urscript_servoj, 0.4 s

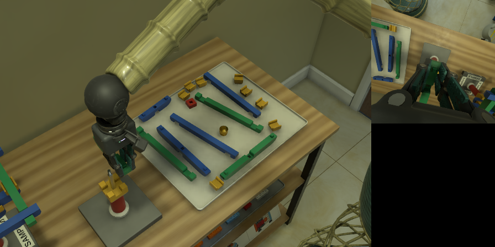R joints 115 5 65 83 -62 -73 -81, 755 178 315, 0 0 -100, 52 86 0, 19. Torso joints 704. Base. Camera 420 650 1147, 22 -59 -78, -94 -34 0
servoj([1.9999, 0.0941, 1.1300, 1.4518, -1.0768, -1.2679, -1.4154])
rq_move(211)
set_torso([0.704])
set_base([0.000, 0.000, 0.0000])

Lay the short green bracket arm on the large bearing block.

servoj([1.9790, 0.0599, 1.1176, 1.4086, -1.0758, -1.2511, -1.4214])
rq_move(231)
set_base([0.000, 0.000, -0.0001])
